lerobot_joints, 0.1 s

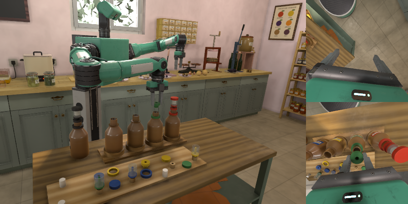R joints 83 45 -83 113 -94 93 -79, 531 -187 251, 0 0 -100, 55 83 0, 38. L joints 115 74 -100 119 103 -99 45, 463 385 380, 0 0 -100, 0 100 0, 110. Torso joints 674. Base. Camera 929 -1141 578, -38 87 -30, 91 41 4
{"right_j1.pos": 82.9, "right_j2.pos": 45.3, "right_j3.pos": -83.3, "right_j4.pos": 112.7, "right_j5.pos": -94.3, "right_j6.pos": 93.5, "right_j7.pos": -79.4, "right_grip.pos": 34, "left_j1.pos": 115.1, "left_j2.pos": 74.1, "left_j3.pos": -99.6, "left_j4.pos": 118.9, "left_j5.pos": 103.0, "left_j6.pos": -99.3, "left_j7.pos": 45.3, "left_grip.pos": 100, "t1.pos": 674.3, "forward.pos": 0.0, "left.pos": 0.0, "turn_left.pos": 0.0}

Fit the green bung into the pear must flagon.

{"right_j1.pos": 82.3, "right_j2.pos": 45.0, "right_j3.pos": -83.5, "right_j4.pos": 112.5, "right_j5.pos": -95.0, "right_j6.pos": 92.9, "right_j7.pos": -79.3, "right_grip.pos": 0, "left_j1.pos": 115.1, "left_j2.pos": 74.1, "left_j3.pos": -99.6, "left_j4.pos": 118.9, "left_j5.pos": 103.0, "left_j6.pos": -99.3, "left_j7.pos": 45.3, "left_grip.pos": 100, "t1.pos": 674.4, "forward.pos": 0.0, "left.pos": 0.0, "turn_left.pos": 0.0}
